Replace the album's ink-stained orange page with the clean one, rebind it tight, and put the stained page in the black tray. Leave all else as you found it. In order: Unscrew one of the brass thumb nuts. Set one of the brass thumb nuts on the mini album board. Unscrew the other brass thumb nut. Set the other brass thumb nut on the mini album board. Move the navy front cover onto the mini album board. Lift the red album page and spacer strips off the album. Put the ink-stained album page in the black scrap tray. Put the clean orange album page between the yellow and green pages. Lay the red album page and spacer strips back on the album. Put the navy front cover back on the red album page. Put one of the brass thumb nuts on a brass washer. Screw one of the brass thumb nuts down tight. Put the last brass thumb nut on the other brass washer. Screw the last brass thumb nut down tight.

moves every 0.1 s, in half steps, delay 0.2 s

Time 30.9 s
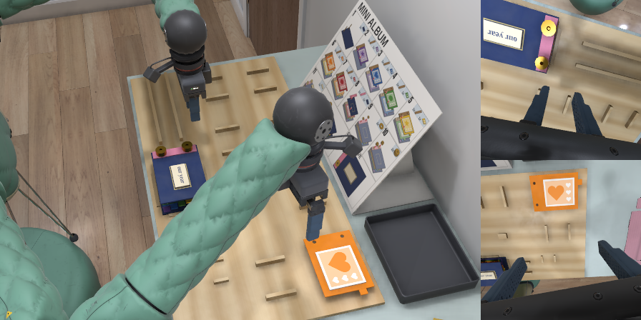C546 R519710419500600500539500408110e427708351 L467738511500600500475500597036e425694632

L490502482
hold
hold
hold
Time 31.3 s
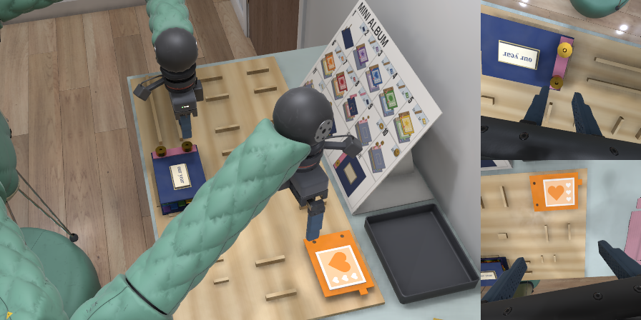C546 R519710419500600500539500408110e427708352 L464741504500600501476499597036e428695624

hold
L497496501
L496494502
hold
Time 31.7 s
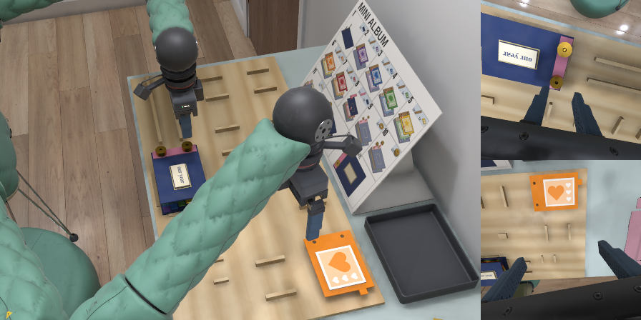C546 R519710419500600500539500408110e427708351 L464740504500600500476500597036e428695624

hold
hold
L498522492500506500500
L498548485500512500500
L497558489
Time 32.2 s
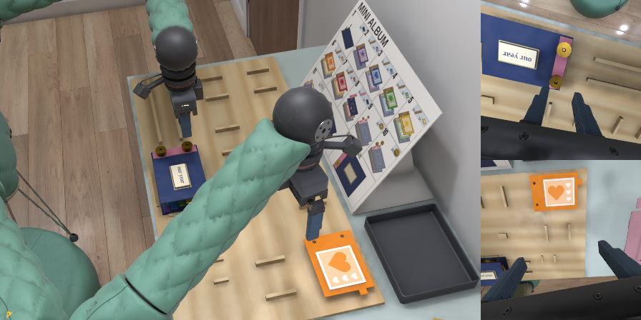C546 R519710419500600500539500408110e427708351 L464740504500600500476500597036e428695625

L498550496
L496528500
hold
hold
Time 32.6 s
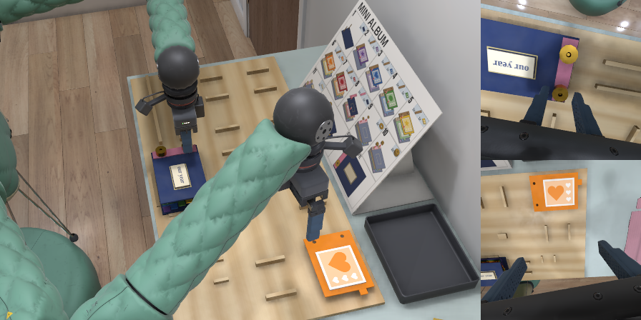C546 R519710419500600500539500408110e427708351 L464751502500600500481499598036e429701623

hold
L500498500500502500500
L502498501
hold
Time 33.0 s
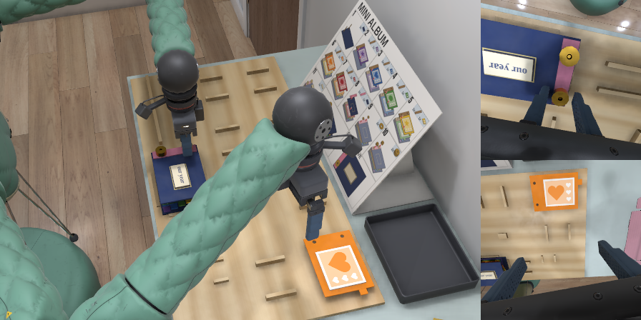C546 R519710419500600500539500408110e427708351 L464752502500600500481500598036e429702623

L499498502
hold
hold
L497496501498500499464
hold
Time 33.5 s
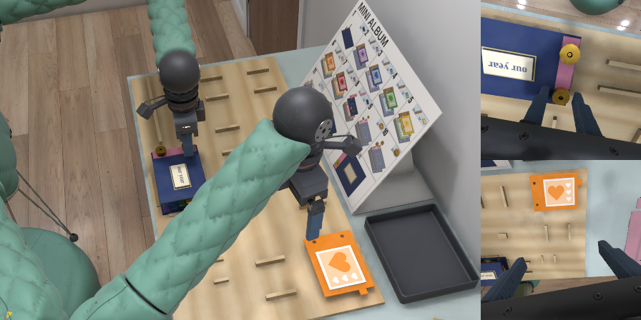C546 R519710419500600500539500408110e427708351 L464753502500600500482500598036e430702623

hold
hold
L497498501500492500500
L497498501500456500500e502492492
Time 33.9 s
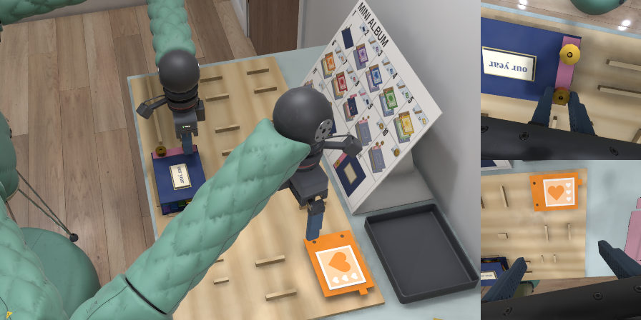C546 R519710419500600500539500408110e427708351 L464753502500600500482500598024e429702623

L497498501500414500500
L497498501500392500500
L499496502500390500500
L499496502500390500500
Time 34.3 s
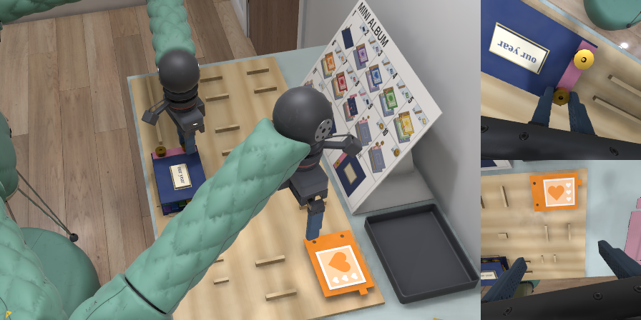C546 R519710419500600500539500408110e427708351 L464753502500600500444500583024e429700623

L497496501500390500500
L497496501500390500500
L497496501500390500500
L497496501500388500500
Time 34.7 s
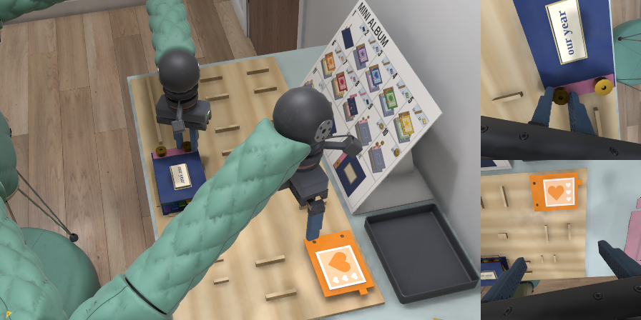C546 R519710419500600500539500408110e427708351 L464753502500600500401500516024e429697623

L497496501500390500500e501480487
L497496501500390500500
L497496501500388500500
L499496502500392500500
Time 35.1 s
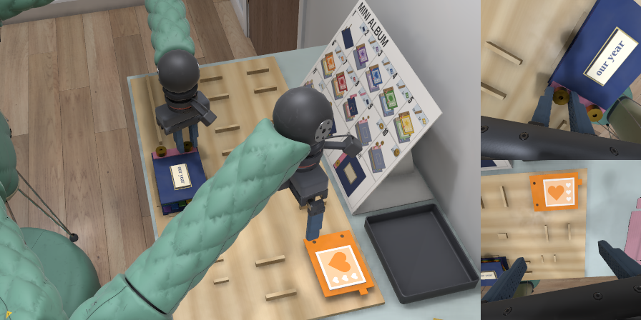C546 R519710419500600500539500408110e427708351 L464753502500600500421500439024e428692623

L499496502500388500500
L499496502500392500500
L497496501500390500500e498474487
L497496501500390500500
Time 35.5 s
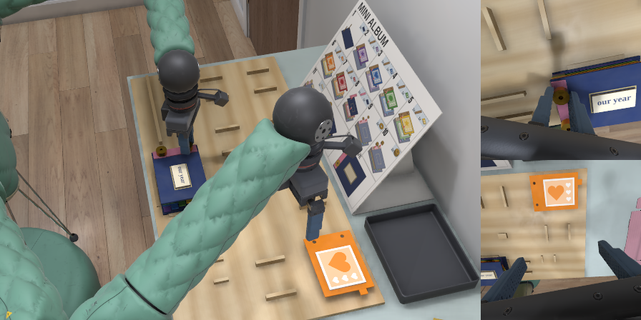C546 R519710419500600500539500408110e427708351 L464753502500600500490500400024e427687622

L497496501500388500500
L499496502500392500500
L499496502500390500500
L497496501500390500500
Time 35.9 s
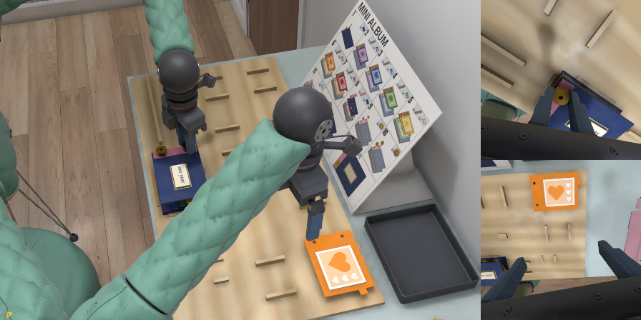C546 R519710419500600500539500408110e427708351 L464753502500600500566500425024e426680621

L496496502500398500500
L496496502500436500500
hold
L499496502500496500500
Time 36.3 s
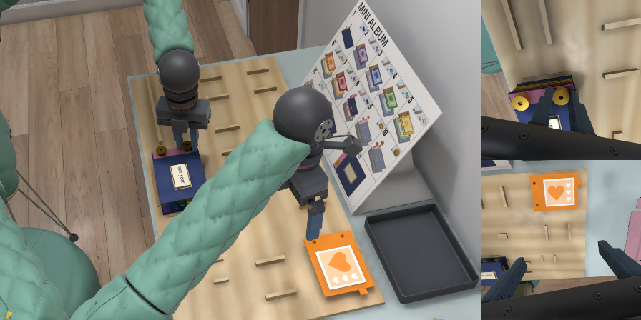C546 R519710419500600500539500408110e427708351 L464752502500600500599500490024e424673619

hold
L497496501500500500515
L497496501500500500513
hold
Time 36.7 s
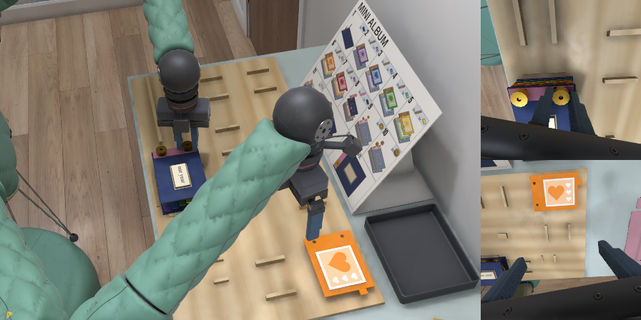C546 R519710419500600500539500408110e427708351 L464752502500600500600500494024e424672619

hold
L497498501500508500500
L497498501500546500500
L497498501500588500500
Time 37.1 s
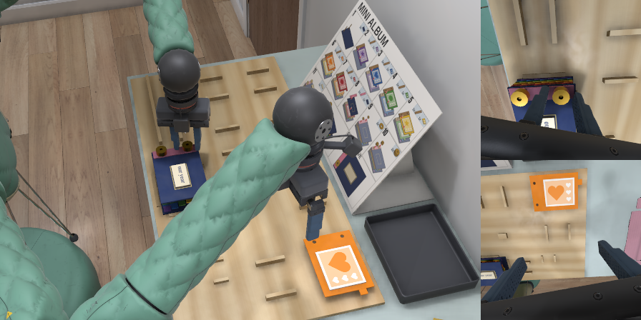C546 R519710419500600500539500408110e427708351 L464752502500600500600500494037e424672619

L497498501500608500500
L499498502500610500500
L497496501498614499500
L497496501498614499500
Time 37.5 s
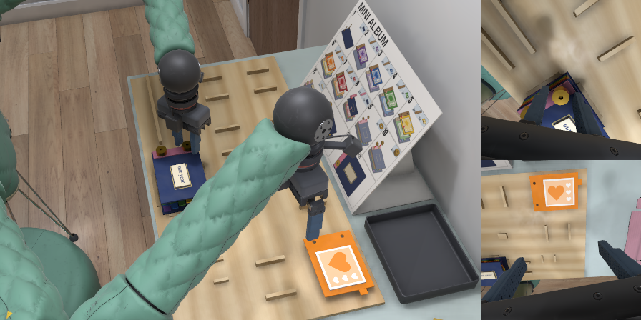C546 R519710419500600500539500408110e427708351 L464753502500600500577501436037e425677620

L497498501500614500500e510534499
L497498501500610500500
L497496501500610500500
L497498501500612500500
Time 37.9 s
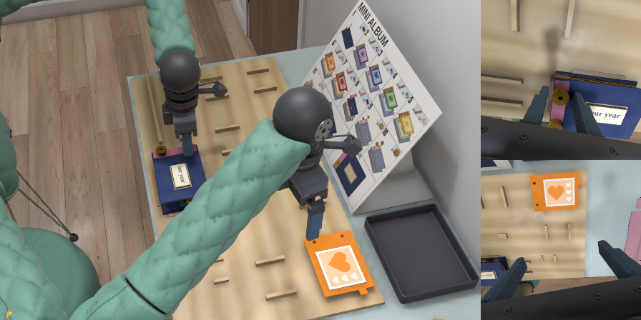C546 R519710419500600500539500408110e427708351 L464752502499600500504500400037e427684622

L497496501498612499500
L497498501498612499500
L497498501500614500500
L497496501500612500500
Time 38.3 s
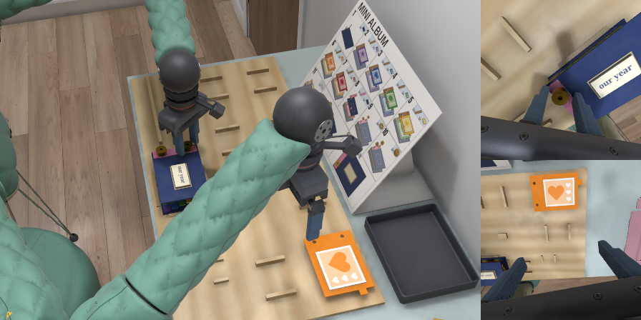C546 R519710419500600500539500408110e427708351 L464752502500600500429500430037e428690623

L497498501500612500500
L499498502498612499500e506524494
L497496501498612499500
L497496501500612500500
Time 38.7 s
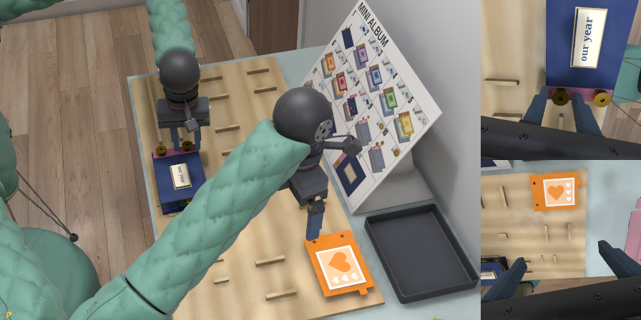C546 R519710419500600500539500408110e427708351 L464753502500600500400500505037e429696623

L497498501500612500500
L497498501500614500500
L497496501500612500500
L497496501500612500500
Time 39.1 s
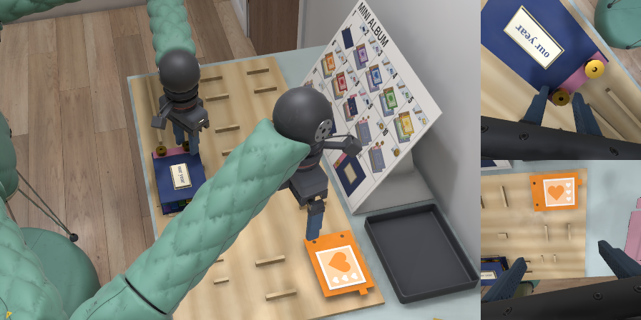C546 R519710419500600500539500408110e427708351 L464753502500600500436500577037e429699623

L497498501500612500500
L497498501500610500500
L497496501498614499500
L497496501498612499500
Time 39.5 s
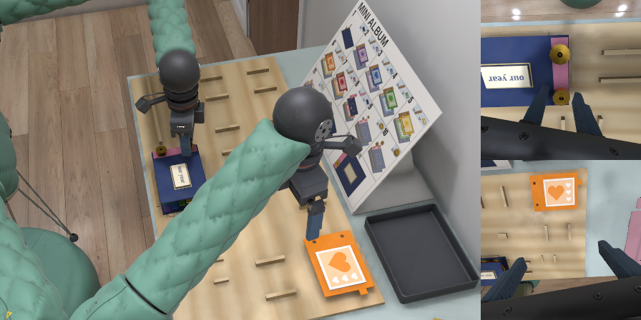C546 R519710419500600500539500408110e427708351 L464753502500600500514500599037e430703623

L499498502501612498500e503512495
L499498502501606498500
L497496501500566500500
hold
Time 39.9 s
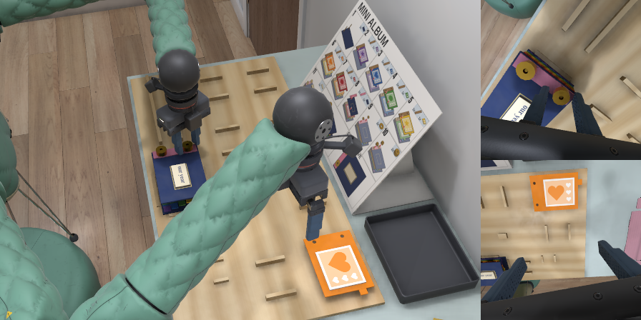C546 R519710419500600500539500408110e427708351 L464752502500600500582500557037e430706623

L497498501
hold
L497498501500500500463
hold
hold
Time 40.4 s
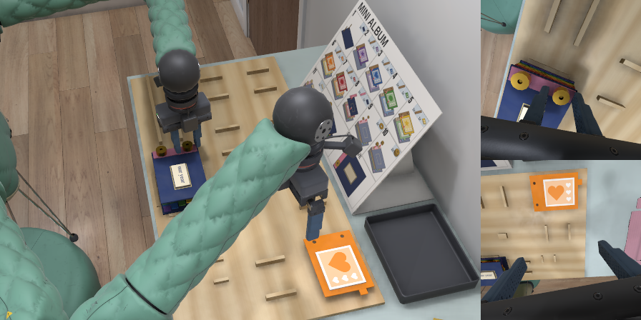C546 R519710419500600500539500408110e427708351 L464753502500600500592500540037e430707623

L497496501
L497496501500492500500
L497496501500454500500
L497496501501412498500
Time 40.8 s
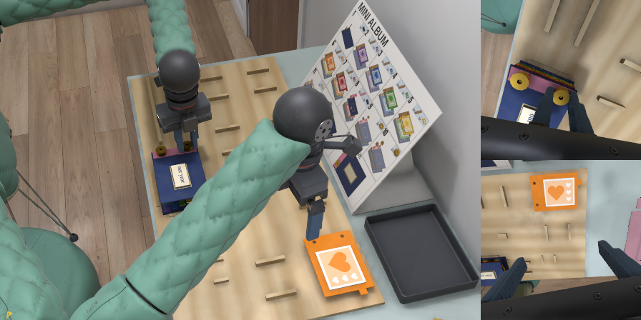C546 R519710419500600500539500408110e427708351 L464753502500600500592500540022e430707623

L497496501500392500500
L497496501500388500500
L499496502500386500500
L497496501500386500500
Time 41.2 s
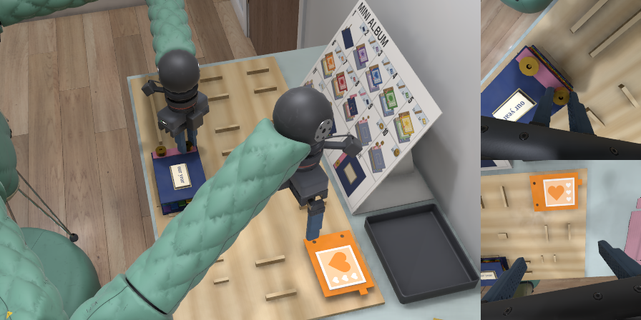C546 R519710419500600500539500408110e427708351 L464753502500600500567500574022e430705623

L497496501500388500500
L497496501500388500500
L497496501500388500500e502480489
L497496501500386500500
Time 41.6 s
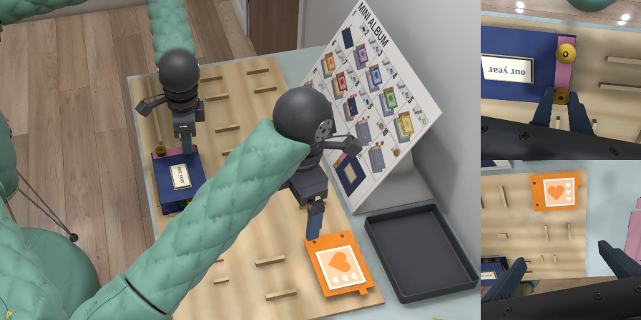C546 R519710419500600500539500408110e427708351 L464753502500600500479500598022e429703623

L497496501500388500500
L499496502500386500500
L499496502500388500500
L497496501500388500500
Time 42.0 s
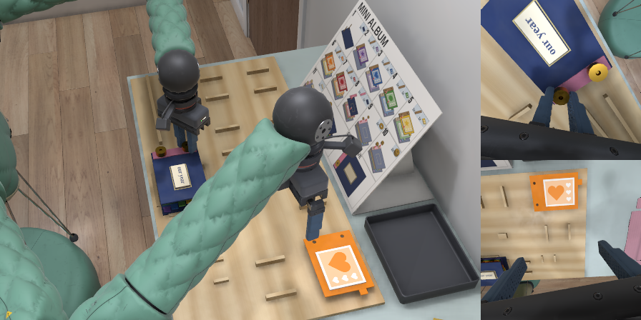C546 R519710419500600500539500408110e427708351 L464752502500600500414500551022e429698623

L497496501500388500500
L497496501500386500500
L497496501500388500500
L497496501500386500500
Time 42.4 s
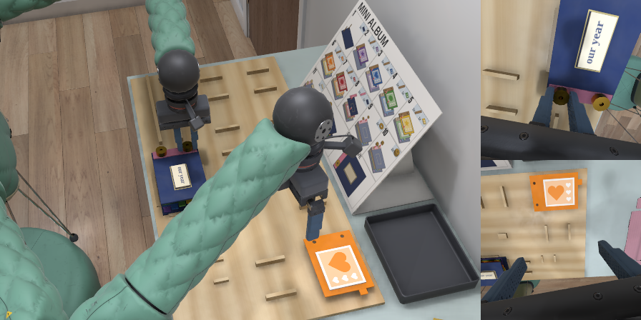C546 R519710419500600500539500408110e427708351 L464752502500600500404500471022e428694623

L497496501500386500500e499476490
L499496502500386500500
L499496502500386500500
L499496502500388500500
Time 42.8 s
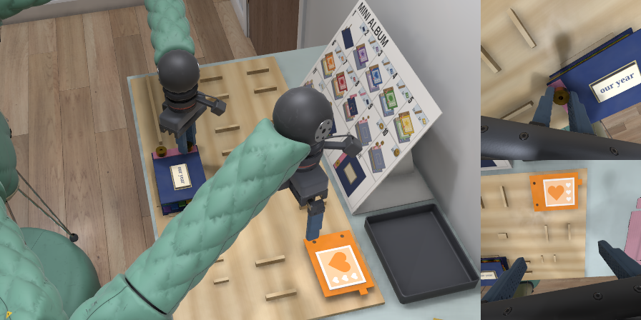C546 R519710419500600500539500408110e427708351 L464752502500600500448500415022e428689622

L497496501500388500500
L498496503500388500500
L498496503500388500500
L497496501500388500500
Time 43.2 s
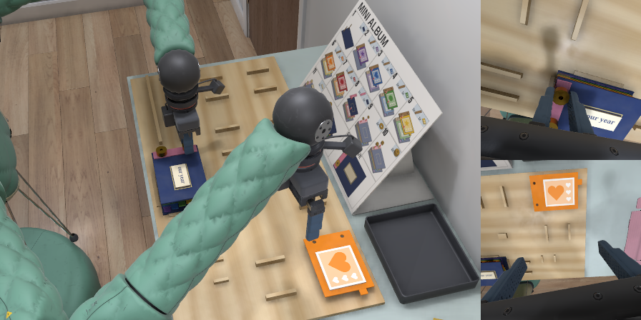C546 R519710419500600500539500408110e427708351 L464752502500600500538500408022e426682621

L497496501500388500500
L497496501500396500500
L496496502500434500500
L496496502500476500500
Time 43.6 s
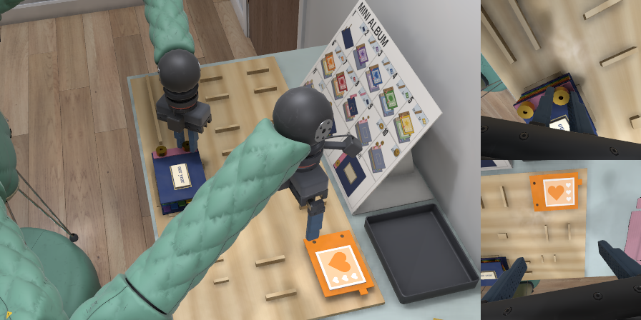C546 R519710419500600500539500408110e427708351 L464752502500600500594500466022e425676620

hold
hold
L499496502500500500514
hold
hold
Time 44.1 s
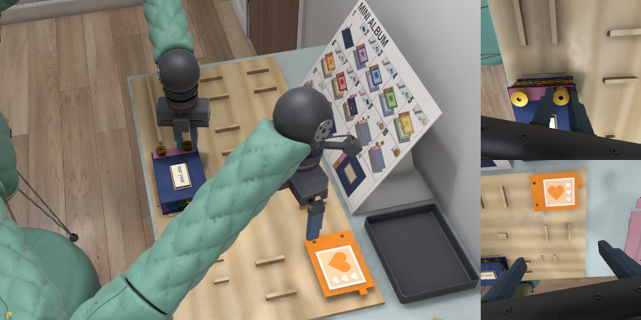C546 R519710419500600500539500408110e427708351 L464752502500600500600500494022e424673620

L497496501
L497496501500508500500
L497496501500546500500
L497498501500588500500e511530497
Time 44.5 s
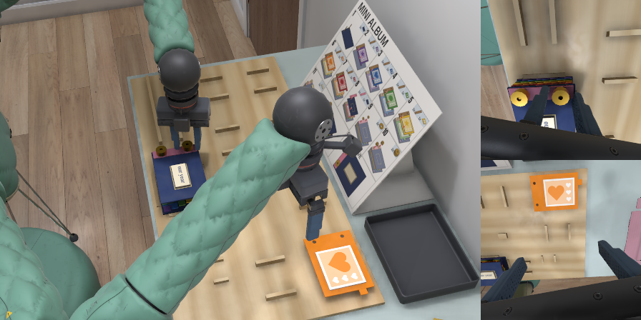C546 R519710419500600500539500408110e427708351 L464752502500600500600500495036e424673620

L497498501500608500500
L497498501501612498500
L497498501498610499500
L497496501500612500500
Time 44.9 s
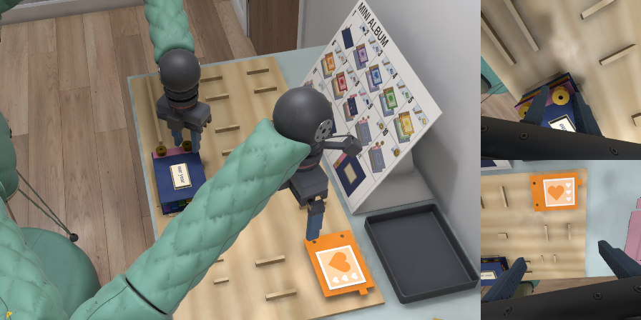C546 R519710419500600500539500408110e427708351 L464752502499600500583501444036e425677620

L497496501500614500500
L497498501500614500500
L497498501498610499500
L497498501498612499500
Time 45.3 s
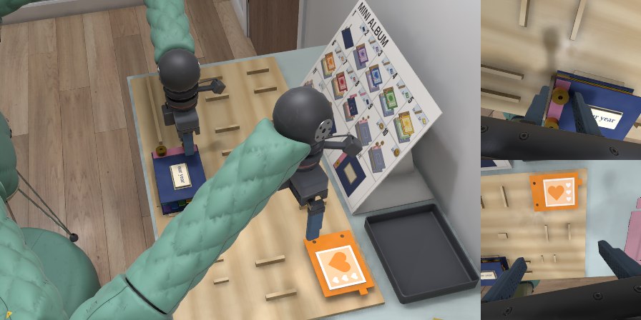C546 R519710419500600500539500408110e427708351 L464752502500600500525500403036e427684622

L497496501500614500500
L499498502500614500500
L497496501500612500500
L497498501500612500500
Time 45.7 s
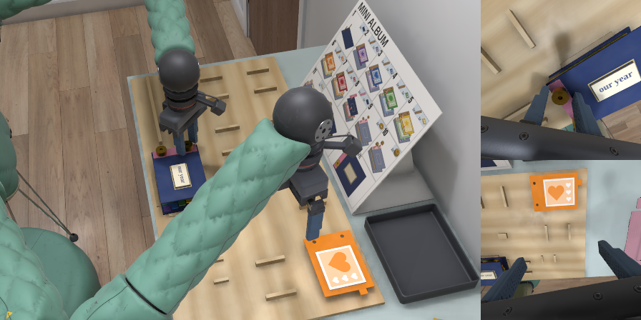C546 R519710419500600500539500408110e427708351 L464752502500600500437500422036e428691623

L497498501500610500500e507522492
L497496501498612499500
L497496501498612499500
L497498501500614500500
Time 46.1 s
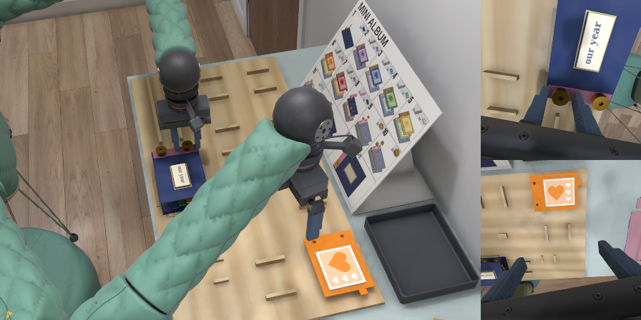C546 R519710419500600500539500408110e427708351 L464752502500600500400500493036e429695623

L497498501500614500500
L497496501500612500500
L499496502500612500500
L499498502500612500500
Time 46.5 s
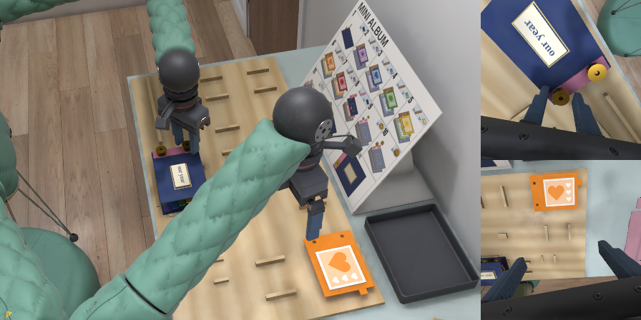C546 R519710419500600500539500408110e427708351 L464752502500600500428500569036e429700623

L497498501500612500500
L497498501500614500500
L497496501500612500500
L497496501500610500500
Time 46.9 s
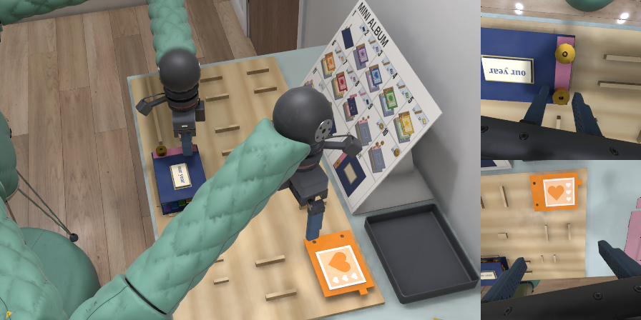C546 R519710419500600500539500408110e427708351 L464752502500600500492500600036e430703623

L497498501498610499500
L497498501498604499500
L497498501500568500500
hold
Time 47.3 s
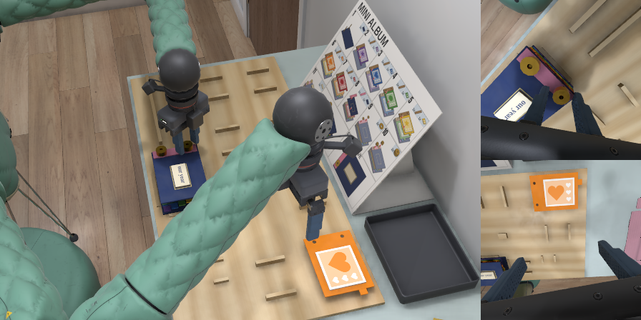C546 R519710419500600500539500408110e427708351 L464752502500600500575500566036e430707623

hold
hold
L497496501501500498464
hold
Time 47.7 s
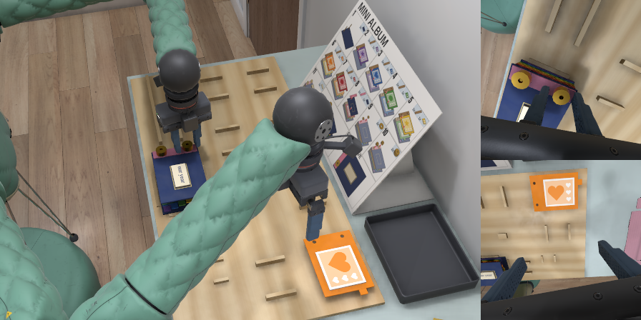C546 R519710419500600500539500408110e427708351 L464752502499600500591501541036e430707623

hold
hold
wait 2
L497496501500474500500
L497496501500430500500e501492494
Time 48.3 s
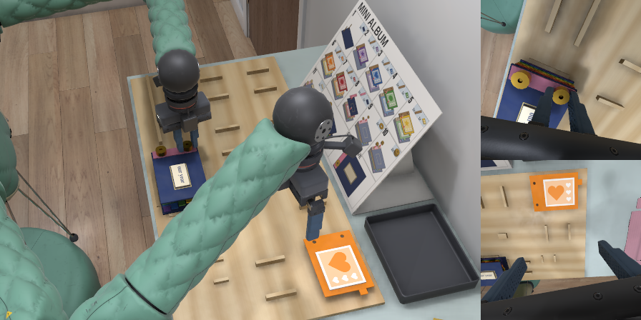C546 R519710419500600500539500408110e427708351 L464752502500600500591500541023e430707623

L497496501498400499500
L497496501500390500500
L497496501500386500500
L497496501500388500500
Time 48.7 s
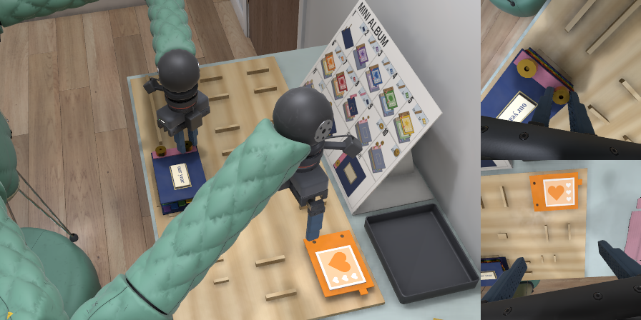C546 R519710419500600500539500408110e427709352 L464752502500600500566500575023e430705623

L497496501500388500500
L497496501500390500500
L497496501500386500500
L499496502500386500500
